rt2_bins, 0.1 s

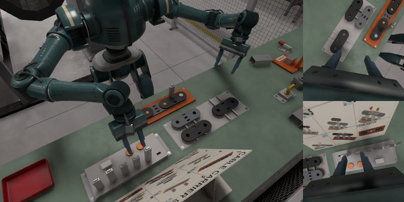R 584 -208 157, 39 1 -92, 0 -100 0, 40. L 467 315 188, 13 -36 -92, -94 -34 0, 70. Base. Camera 861 -312 746, -55 33 -77, 52 85 -1

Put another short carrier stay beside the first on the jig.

0 130 126 126 128 128 128 162 128 128 128 128 128 128 93 128 128 128
